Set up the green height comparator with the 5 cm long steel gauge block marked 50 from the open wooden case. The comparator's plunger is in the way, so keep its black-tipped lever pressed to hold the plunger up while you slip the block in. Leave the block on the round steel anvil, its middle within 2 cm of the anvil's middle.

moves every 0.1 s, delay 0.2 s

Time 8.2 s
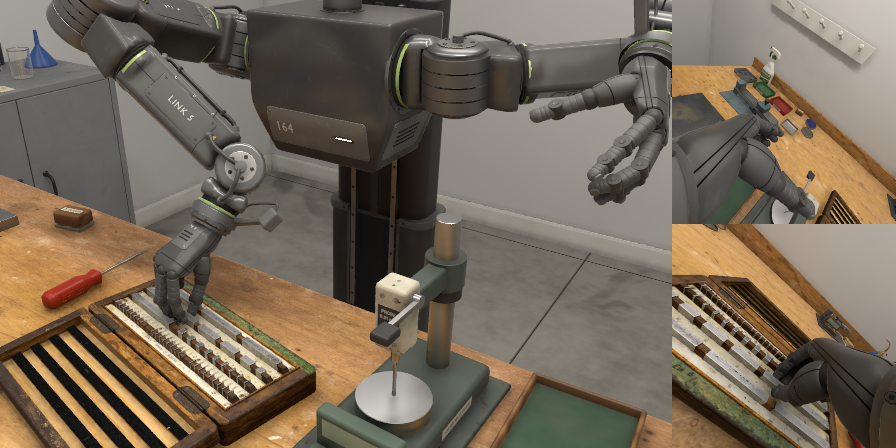C525 R450623434494600494429492430004t512532605i520549606m506549605r492534553l482533549e418532479 L552549388411543485472473592081t513510603i518411604m503411605r489410602l476412586e619550479

Rr500500498
hold
R500500502r500500498l500500498e504497499
R500497502
R500490502
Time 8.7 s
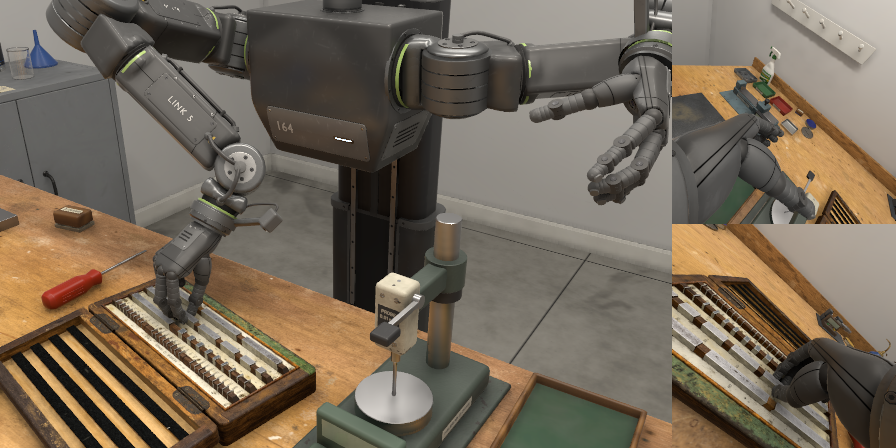C525 R450623434494600494429492430004t512532604i520549606m505549605r492534551l482534546e418532479 L552549388411543485472473592081t513510603i518411604m503411605r489410602l476412586e619550479

R500483502r500501498l500500498
R500475502
R500473502
R501475502
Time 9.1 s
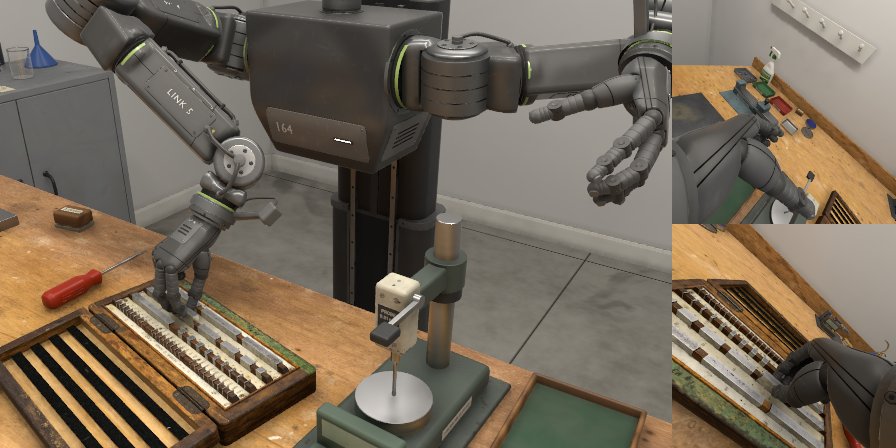C525 R450618434494600494429491430004t512532605i520549606m505549605r492534548l482534544e418529481 L552549388411543485472473592081t513510603i518411604m503411605r489410602l476412586e619550479

R500482502r500501499l500501499
R500489501
hold
hold
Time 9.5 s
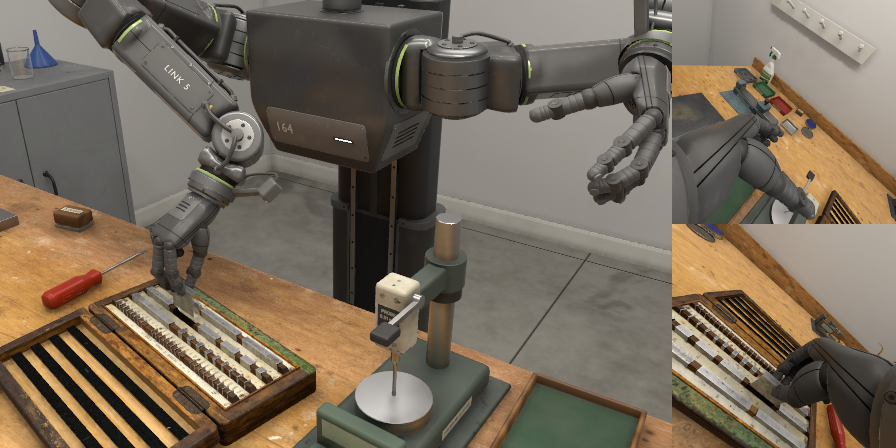C525 R450612434494600494429491430004t512532605i520548606m505549605r492535548l482535543e417525484 L552549388411543485472473592081t513510603i518411604m503411605r489410602l476412586e619550479

hold
R504496498
R509492495499498500500e508495497
R518486488498495500500e513493495
R526483482496492499500e515493494
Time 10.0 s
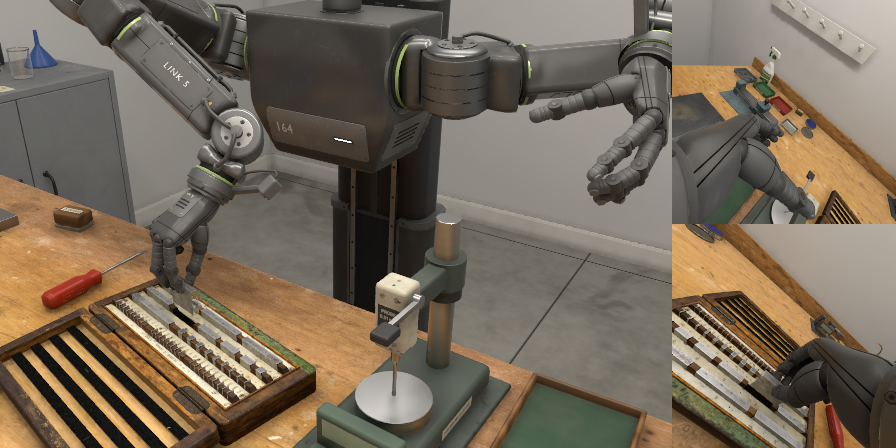C525 R451611434494600494429492430004t512532605i520548606m505549605r492535547l482535543e418524483 L551549388411543485472473592081t513510603i518411604m503411605r489410602l476412586e619550479

R532483477494488499500e516497493
R535485475491484498500e510503493
R533490476490481498500e505509493
R530494479489479497500e498516493
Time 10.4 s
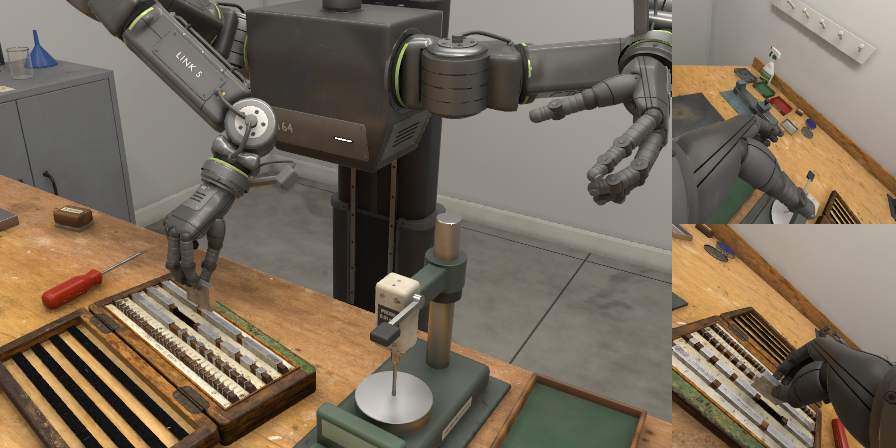C525 R461606426496599487439488422004t512532605i520548606m505549605r492535547l482535543e423523481 L552549388411543485472473592081t513510603i518411604m503411605r489410602l476412586e619550479

R525498482489479498500e494517495
R523499484488479498500e493515496
R520499486488479497500e490517498
R519499488488478497500t502515495r500501499e482526500
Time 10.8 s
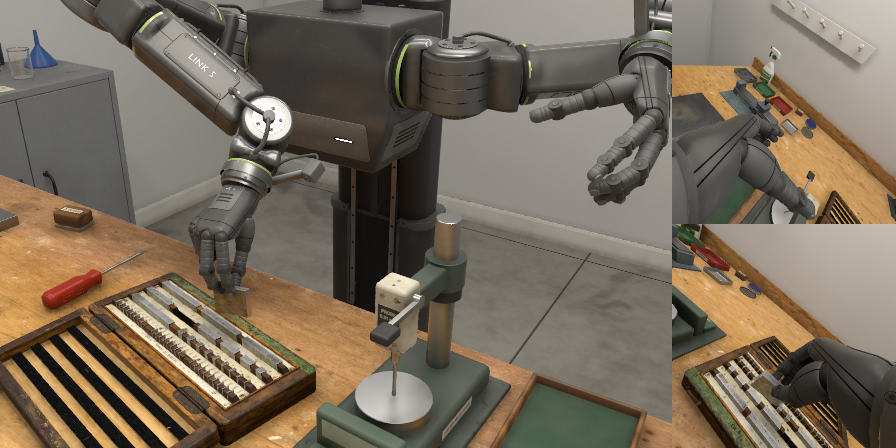C525 R471604418503597475459479412004t512532605i520548605m505549605r492535547l482535543e422527479 L551549388411543485472473592081t513510603i518411604m503411605r489410602l476412586e619550479

R517500489488478497500e474536502
R515500490488478498500e475537503
R513500490488479498500t502517493i498491497m500492496
R513500490488479498500
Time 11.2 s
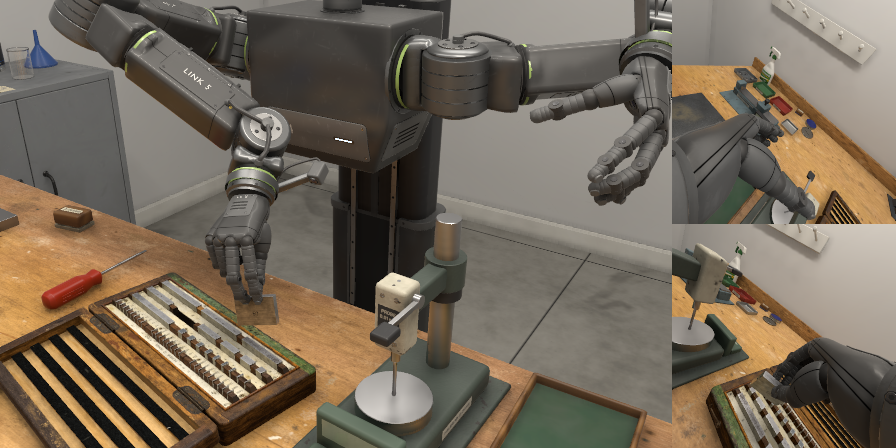C525 R478604414514593465481468407004t512531605i520548605m505548605r492536547l482535543e415537479 L552549388411543485472473592081t513510603i518411604m503411605r489410602l476412586e619550479

R513500491489478497500
R512501491489478497500t502516494
R511500492489478497500
R510500492488479498500e489526505
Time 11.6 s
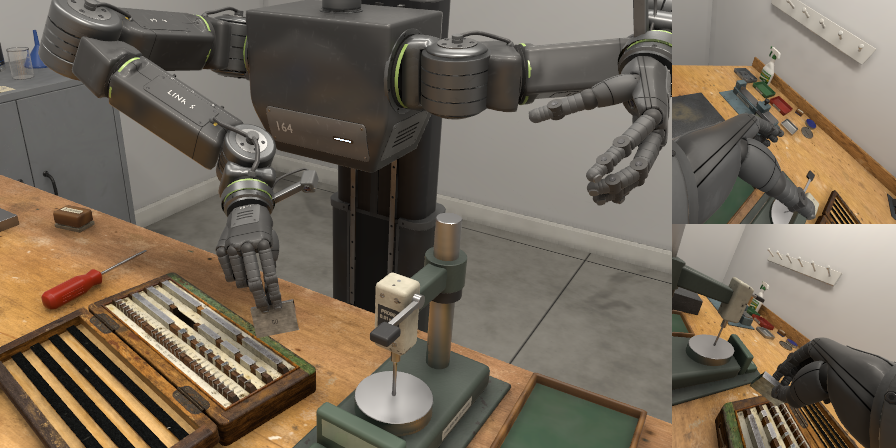C525 R484604409526587458503456410004t512531605i520548606m505548605r492536547l482535543e410545481 L552549388411543485472473592081t513510603i518411604m503411605r489410602l476412586e619550479

R510500492488479498500e490530505
R511500492488478498500e491533505
R511501493489478497500
R510502493489478498500
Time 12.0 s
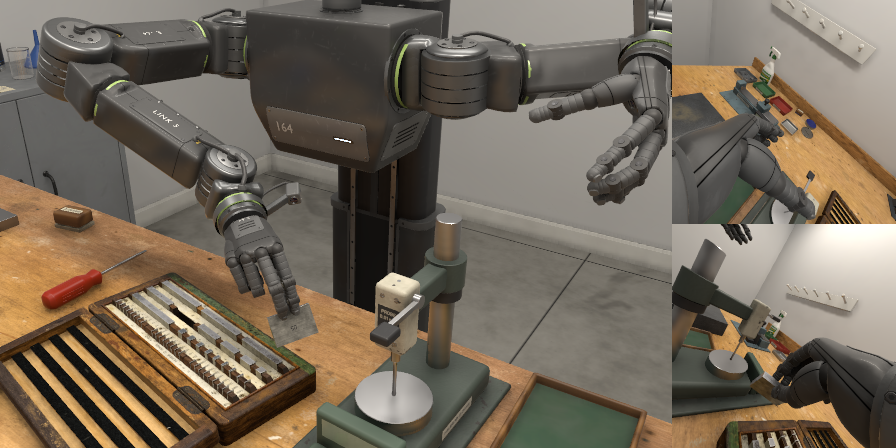C525 R487604406537581455521446419004t512531605i520548606m505548605r492536547l482535543e407554482 L551549388411543485472473592081t513510603i518411604m503411605r489410602l476412586e619549479

R509501493489478498500
R508502493489479498500
R508502493489479497500
R507503493489479497500
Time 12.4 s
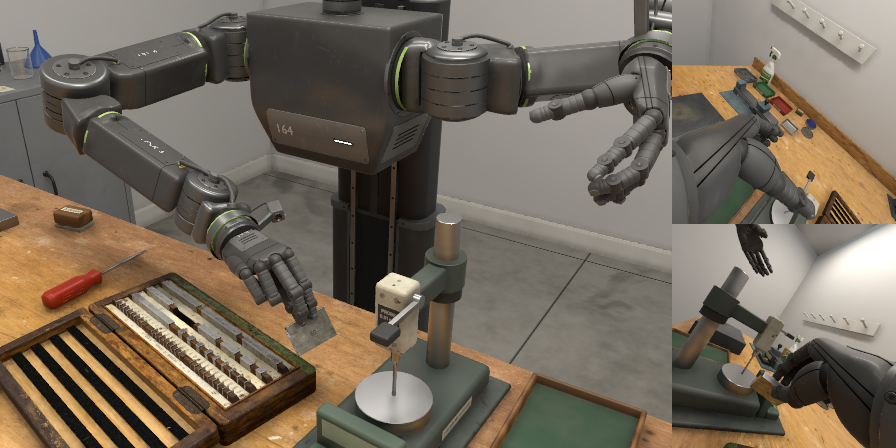C525 R492604403551575457539436434004t512531605i520548606m505548605r492536547l482535543e406569484 L552549388411543485472473592081t513510603i518411604m503411605r489410602l476412586e619550479

R507503493488479498500
R507503493489479498500
R507502493490481498500
R507501495491483498500
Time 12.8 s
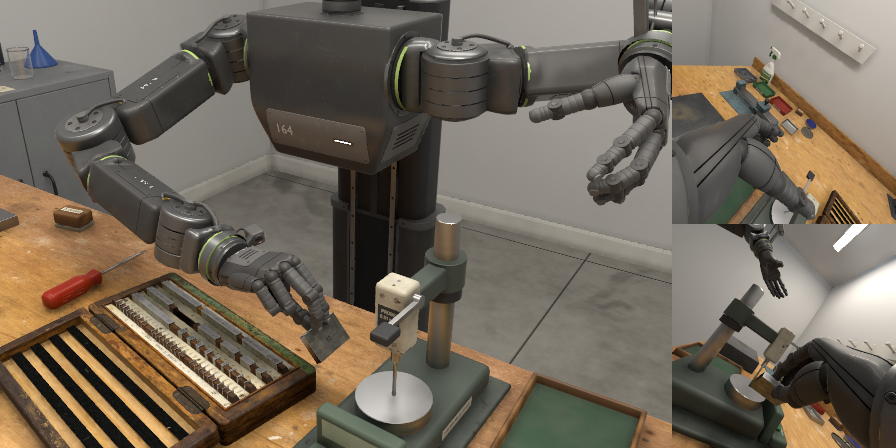C525 R495605400563568462552427455004t512531605i520548606m505548605r492536547l482535543e413588486 L552549388411543485472473592081t513510603i518411604m503411605r489410602l476412586e619550479

R506500497493487498500
R504499499495491498500
hold
hold
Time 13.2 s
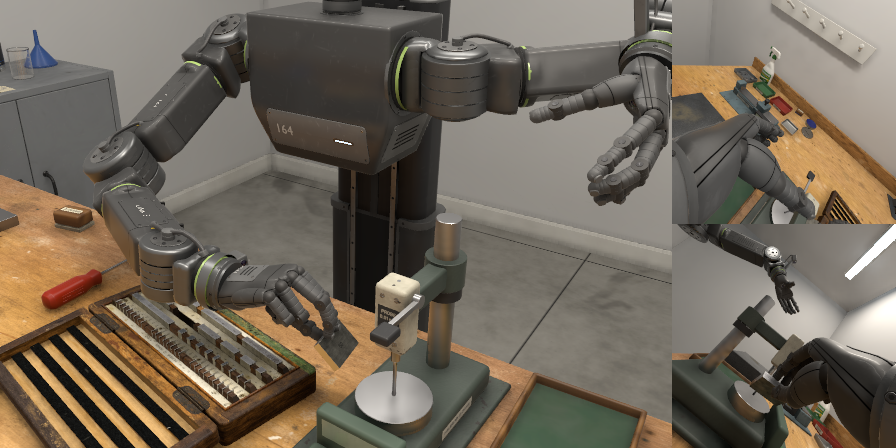C525 R498606398571563469557422473004t512531605i520548606m505548605r492536547l482535543e421593483 L552549388411543485472473592081t513510603i518411604m503411605r489410602l476412586e619550479

hold
hold
hold
R500499501e498488496
Re495481494
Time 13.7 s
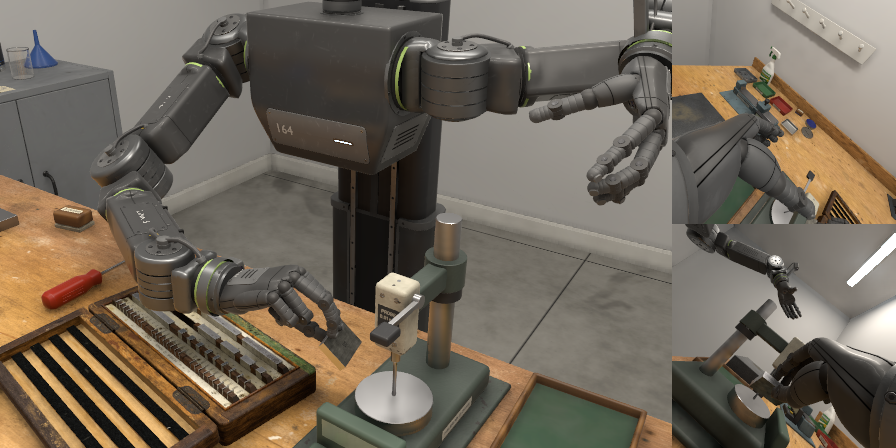C525 R498606398572562470557422475004t512531605i520548606m505548605r492536547l482535543e422593482 L552549388411543485472473592081t513510603i518411604m503411605r489410602l476412586e619550479

Re493474491
Rt503515495e493475492
Re494474491
Re496475492
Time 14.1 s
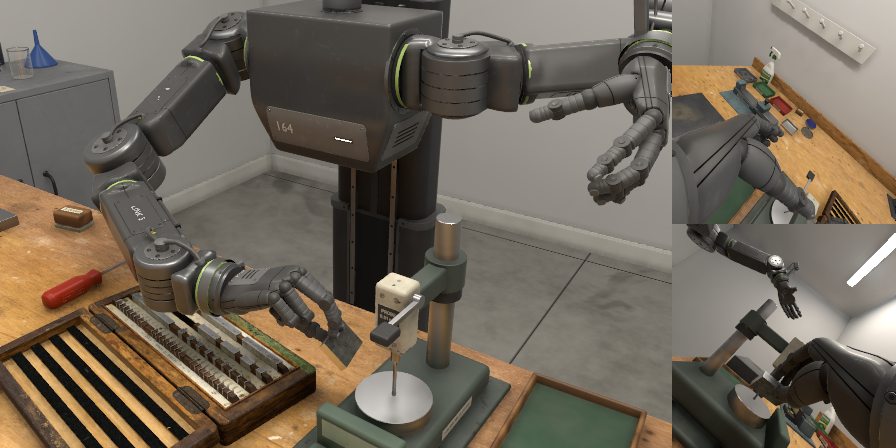C525 R498606398572562470557422475004t512531605i520547606m505548605r492536547l482535543e420586480 L552549388411543485472473592081t513510603i518411604m503411605r489410602l476412586e619550479

Rt503517494
hold
R500499502
Rt502516494
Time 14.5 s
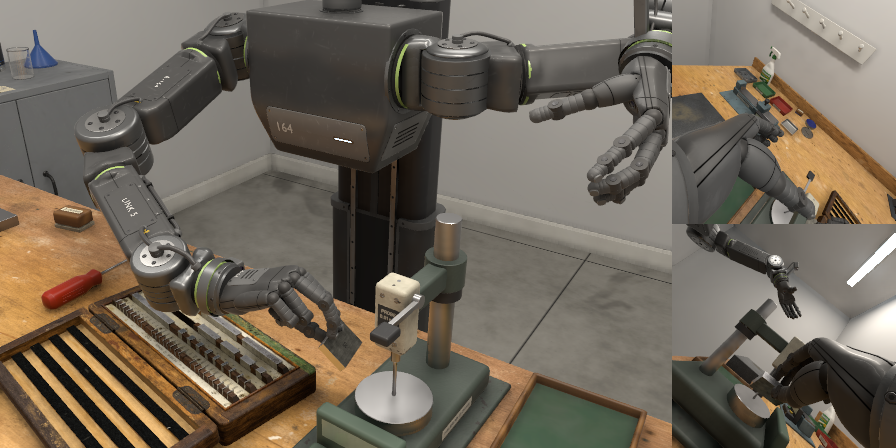C525 R498606398572562470557422475004t512531605i520547605m505548605r492536547l482535543e419580479 L552549388411543485472473592081t513510603i518411604m503411605r489410602l476412586e619550479

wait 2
R503501499
R506503497499500499500
R511507494498500498500
R515509492498500497500
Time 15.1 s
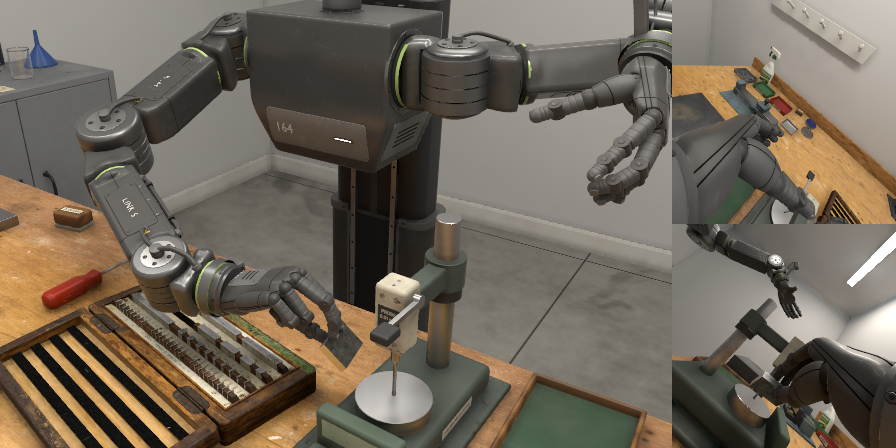C525 R499607397573562469557421476004t512531605i520547605m505548605r492536547l482535543e420580478 L551549388411543485472473592081t513510603i518411604m503411605r489410602l476412586e619550479

R516511491
R514511493499500498500
R509510496
R506508498499500500500
